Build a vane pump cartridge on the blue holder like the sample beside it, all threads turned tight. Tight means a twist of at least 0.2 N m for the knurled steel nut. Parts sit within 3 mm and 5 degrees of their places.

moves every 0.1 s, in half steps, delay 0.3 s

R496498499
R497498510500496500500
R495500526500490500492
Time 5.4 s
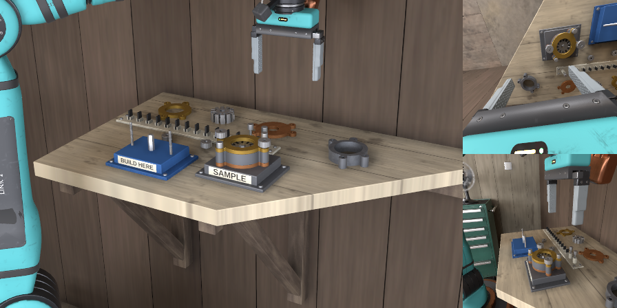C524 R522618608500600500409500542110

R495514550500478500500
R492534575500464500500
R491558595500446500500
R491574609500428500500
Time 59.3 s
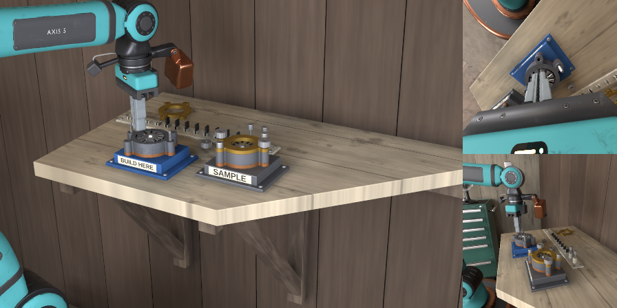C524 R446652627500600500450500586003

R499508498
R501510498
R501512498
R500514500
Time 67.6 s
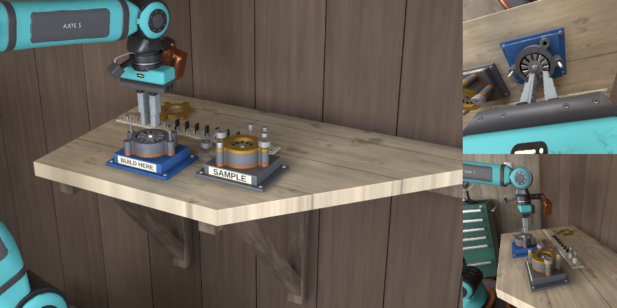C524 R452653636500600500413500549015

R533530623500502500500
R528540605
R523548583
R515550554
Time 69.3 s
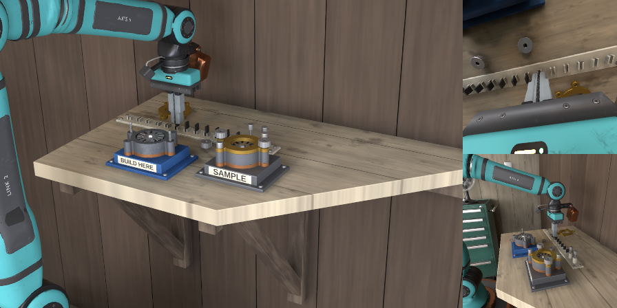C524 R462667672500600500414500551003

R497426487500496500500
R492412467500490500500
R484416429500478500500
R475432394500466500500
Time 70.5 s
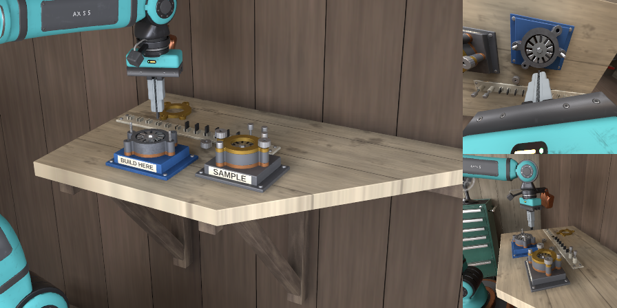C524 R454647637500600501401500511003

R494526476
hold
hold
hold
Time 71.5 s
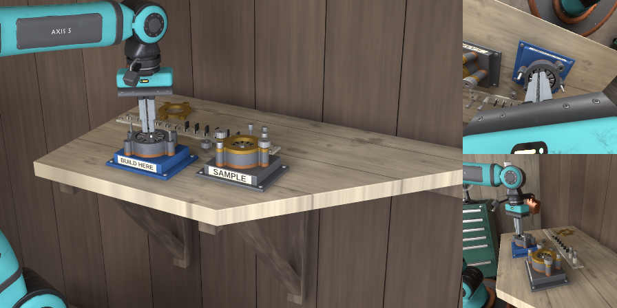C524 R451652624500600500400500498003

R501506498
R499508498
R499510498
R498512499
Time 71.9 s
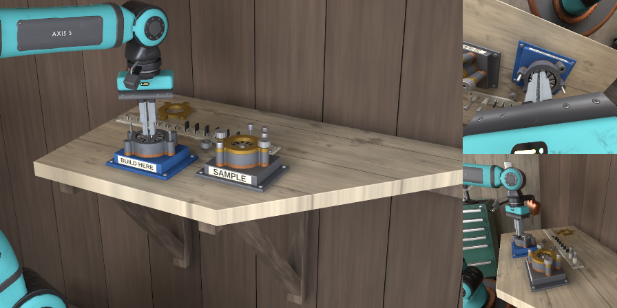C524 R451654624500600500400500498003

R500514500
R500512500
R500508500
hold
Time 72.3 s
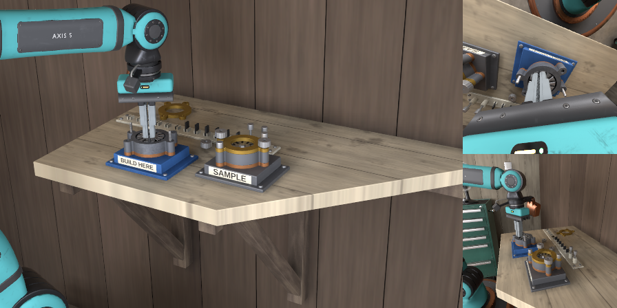C524 R451655624500600500400500498003

R499500498
hold
hold
hold
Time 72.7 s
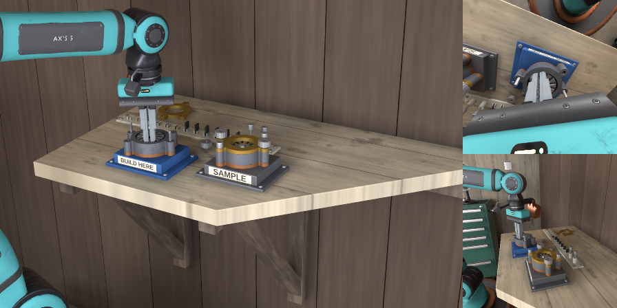C524 R451657624500600500400500498003

R500498500500500500512
hold
hold
hold
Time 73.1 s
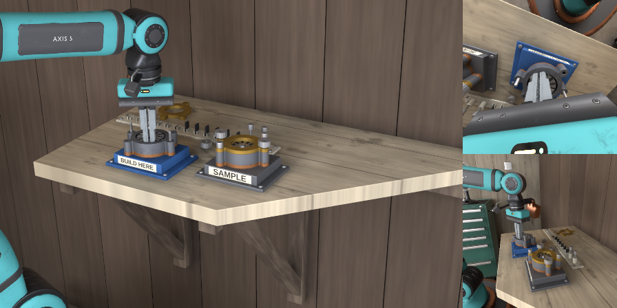C524 R451657624500600500400500498003

R501492498
R500474500
R505462514500506500500
R514458541500514500500
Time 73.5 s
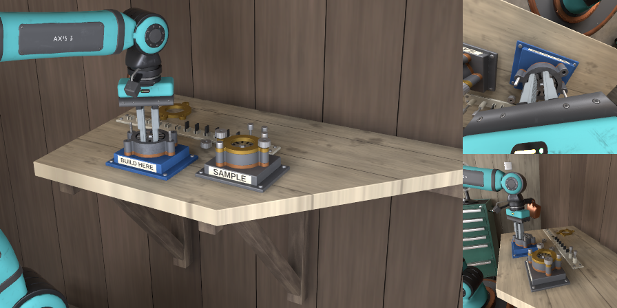C524 R451657624500600500400500498015

R528474572500524500500
R539494602500534500500
R545516618502542501500
R547530626502548501500
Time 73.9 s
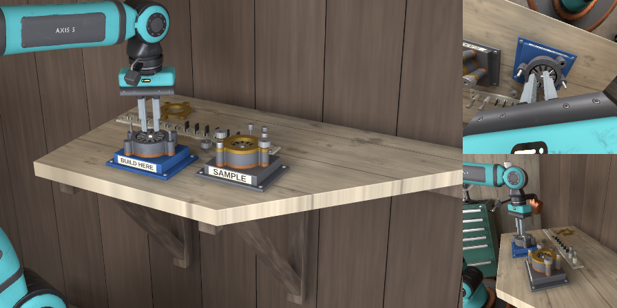C524 R452652628500600500400500502015

R545536624502548501500
R544540620500546500500
R539542608500540500500
R533542592502532499500
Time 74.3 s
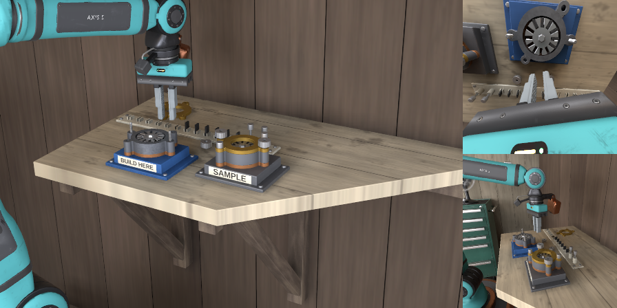C524 R460654647500600500404500527015

R523542568502522499500
R514540541
R505534518
hold
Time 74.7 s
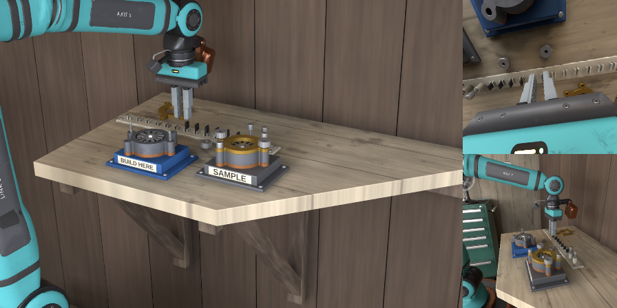C524 R467662665500600499412500548015

hold
hold
hold
R498498499500502500485
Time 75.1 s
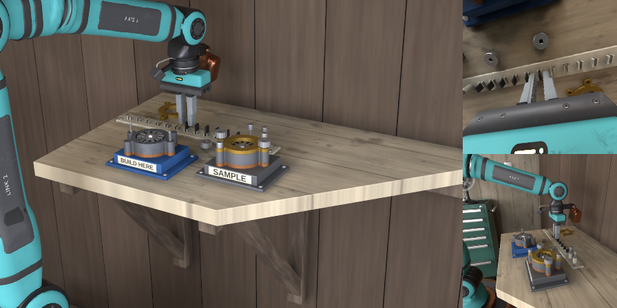C524 R468667669500600500414500550015

hold
hold
hold
R499490498
R499472498
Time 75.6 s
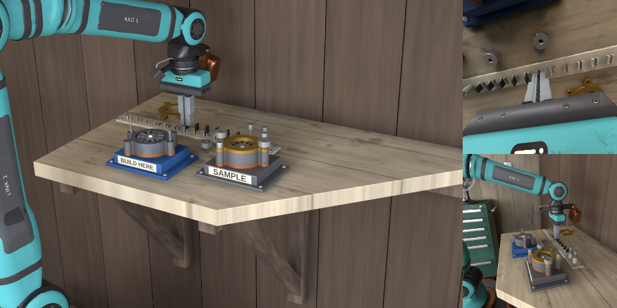C524 R468667669500600500414500551003

R498446493500496500500
R494420484500486500500
R486412459500470500500
R475420423500448500500
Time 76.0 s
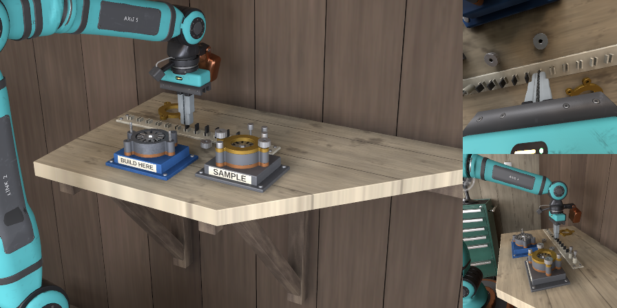C524 R468666669500600500414500551003

R467438394500428500500
R460458378500416500500
R459472375500410500500
R459484375498410499500
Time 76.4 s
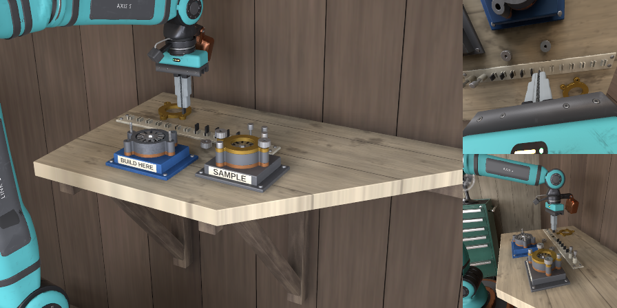C524 R467653664500600500407500538003

R462492380498414499500
R466504389498426499500
R471516409498444501500
R478528436498460501500
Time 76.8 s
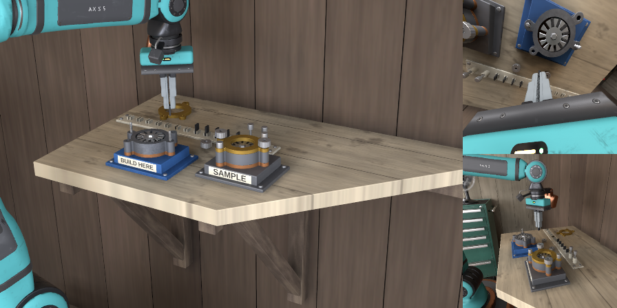C524 R460647643500600501401500488003

R488530461498476501500
R495522482500488500500
hold
hold
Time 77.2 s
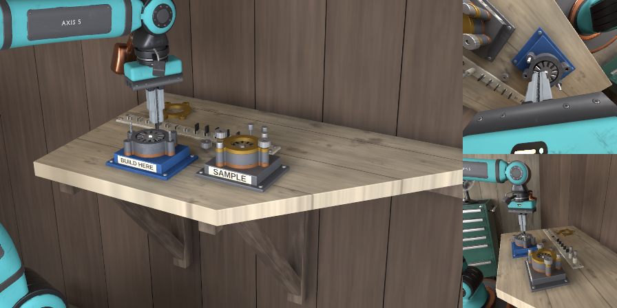C524 R454649627500600500412500453003

R499498498500500500500
hold
hold
R501502498
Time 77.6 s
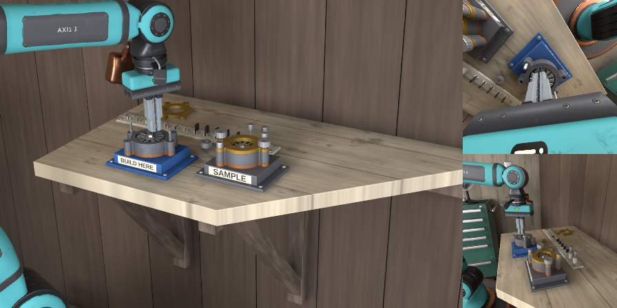C524 R454652625500600500415500448003

R501508498
R501510498
R501508498
R500506500
R500506500
R498508499
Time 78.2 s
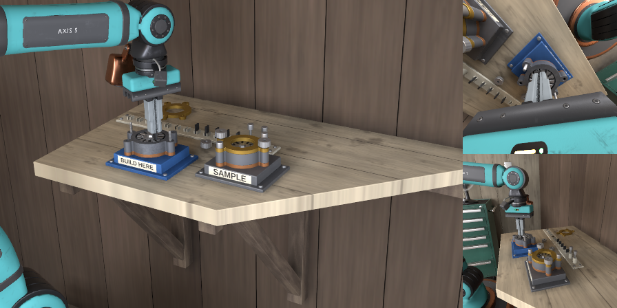C524 R454653625500600500415500448003

R499510498
R499512498
R499512498
R498512499
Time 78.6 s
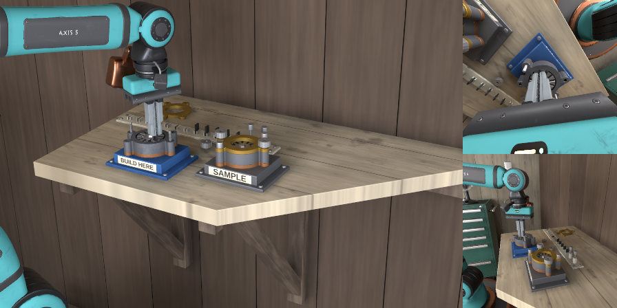C524 R454654625500600500415500448003

hold
hold
R501500498
hold
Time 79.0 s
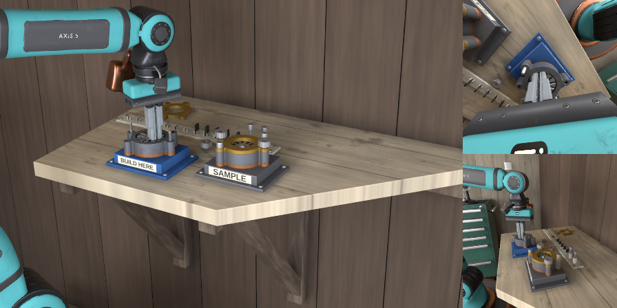C524 R454657625500600500415500448003

hold
R499498498500500500512
hold
hold
R503488505500504500500
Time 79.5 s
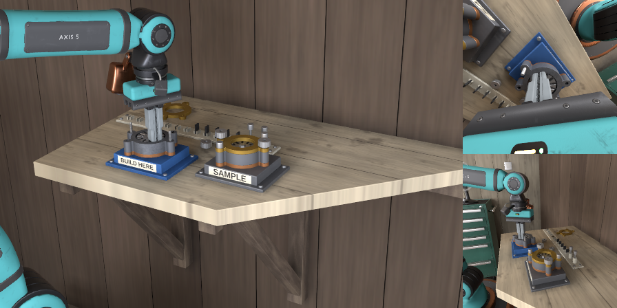C524 R454657625500600500415500448004

R507474514500510500500
R517464536500524500500
R529464560500538500500
R543474586500556500500
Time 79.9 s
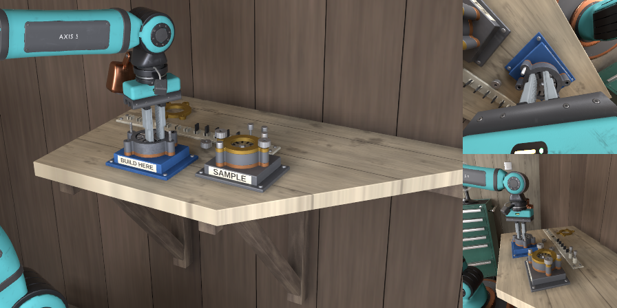C524 R454657625500600500414500449015

R553486603500572500500
R555498612500582500500
R554506614500588500500
R553520610502586499500
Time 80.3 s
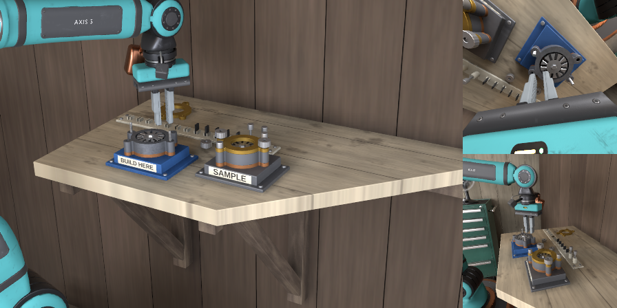C524 R459651636500600500404500471015

R550536605502582499500
R541552586502568499500
R529564562500554500500
R515562535501536498500
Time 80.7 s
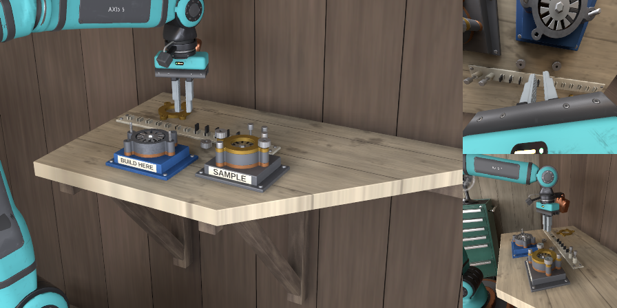C524 R469653655500600499402500520015

R507554514502520499500
R501536502502508499500
R499518498
hold
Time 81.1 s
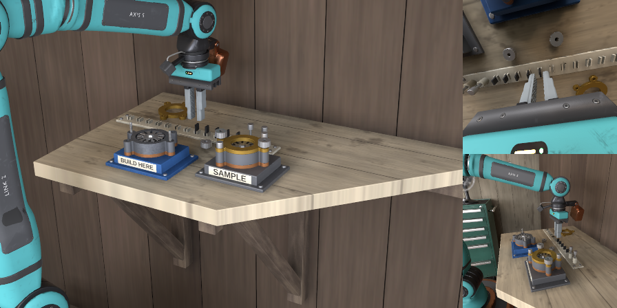C524 R474663665500600499413500549015

R498500499500500500500
hold
hold
R501498498500500500485
hold
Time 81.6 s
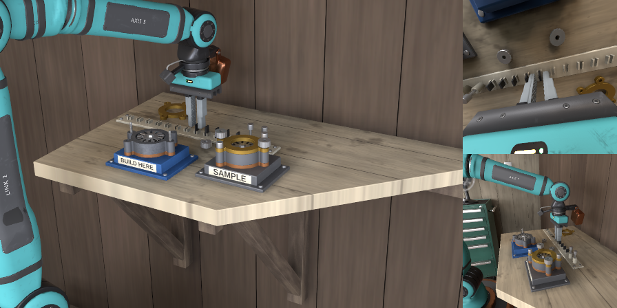C524 R474667665500600500414500551015

hold
hold
R498492499
R498474499
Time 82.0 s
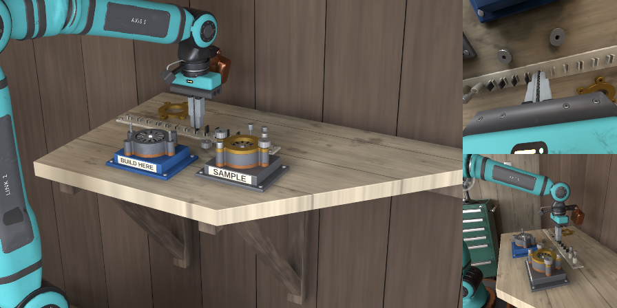C524 R474667665500600500414500551003

R497450495500504500500
R493426486500516500500
R487416472500534500500
R476426450500558500500
R467446431500576500500
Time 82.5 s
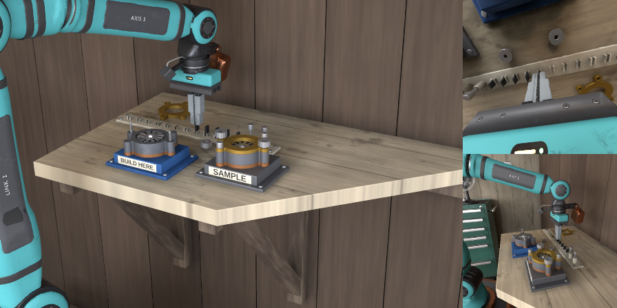C524 R474664666500600500414500551003

R463468422500588500500
R463480422498592499500
R464488426498592499500
R464492426498592499500
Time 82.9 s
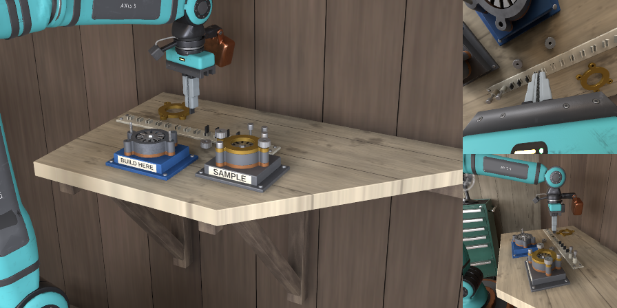C524 R471652659500600500432499573003

R465494424500592500500
R463496422500592500500
R462500419500588500500
R463504422498578499500
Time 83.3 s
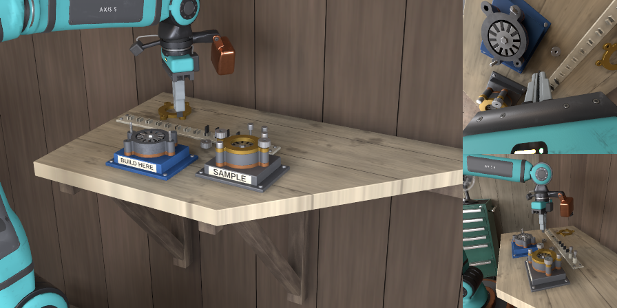C524 R465650646500600500479500598003

R470512434498562499500
R478516453498542499500
R488514474
R493506488500510500500
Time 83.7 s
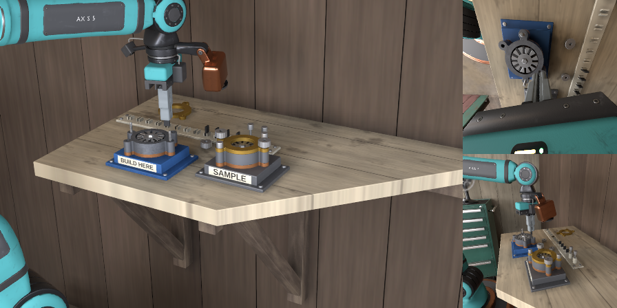C524 R459650633500600501530499595003

hold
hold
hold
R501500498
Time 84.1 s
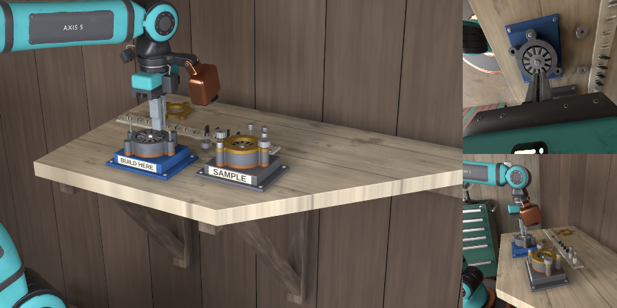C524 R456652627500600500548500588003

R501504498
R501508498
R501508498
R501506498
R499506498
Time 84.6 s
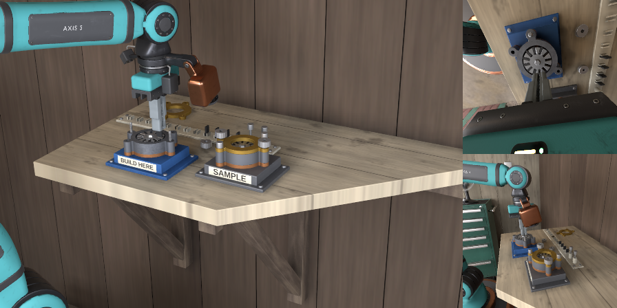C524 R456653627500600500548500588003

R499508498
R499510498
R499512498
R498512499
